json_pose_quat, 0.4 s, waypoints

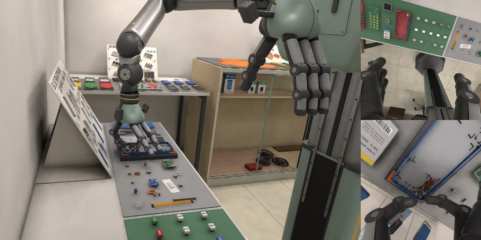R 497 -288 897, 2 6 -100, -61 80 3, 12, tips 0 -15 129, 23 102 129, 0 14 131, -23 103 129. L 408 197 1191, 0 0 -100, 0 -100 0, 126, tips 0 76 145, 23 -74 147, 0 -74 147, -23 -74 147. Base. Camera 769 556 1282, -45 -84 -30, -89 44 9
{"right": {"position": [0.497, -0.288, 0.897], "rotation": [0.018, -0.319, 0.947, 0.024], "gripper": 0.012, "thumb": [0.000, -0.015, 0.129], "index": [0.023, 0.102, 0.129], "middle": [0.000, 0.014, 0.131], "ring": [-0.023, 0.103, 0.129]}, "left": {"position": [0.408, 0.197, 1.191], "rotation": [0.001, -1.000, 0.000, 0.001], "gripper": 0.126, "thumb": [0.000, 0.076, 0.145], "index": [0.023, -0.074, 0.147], "middle": [0.000, -0.074, 0.147], "ring": [-0.023, -0.074, 0.147]}, "base": [0.000, 0.000, 0.000]}

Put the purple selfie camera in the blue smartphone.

{"right": {"position": [0.522, -0.167, 0.907], "rotation": [0.002, -0.102, 0.995, 0.010], "ring": [-0.023, 0.102, 0.129]}, "left": {"position": [0.409, 0.198, 1.190]}}
